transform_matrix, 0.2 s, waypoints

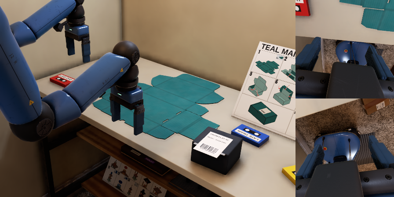R 484 -168 115, 0 0 -100, 0 -100 0, 94. L 594 250 191, 0 0 -100, 0 -100 0, 94. Base. Camera -113 -879 680, 62 64 -46, 73 -69 2
right matrix: 1.000 0.000 0.000 0.484 0.000 -1.000 -0.001 -0.168 0.000 0.001 -1.000 0.115; gripper: 0.094
left matrix: 1.000 0.000 0.001 0.594 0.000 -1.000 0.000 0.250 0.001 0.000 -1.000 0.191; gripper: 0.094
base: 0.000 0.000 0.000

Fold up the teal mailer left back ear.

right matrix: 1.000 0.000 0.000 0.485 0.000 -1.000 0.000 -0.168 0.000 0.000 -1.000 0.115
left matrix: 1.000 0.000 0.000 0.595 0.000 -1.000 0.000 0.250 0.000 0.000 -1.000 0.190
base: 0.026 -0.005 0.010
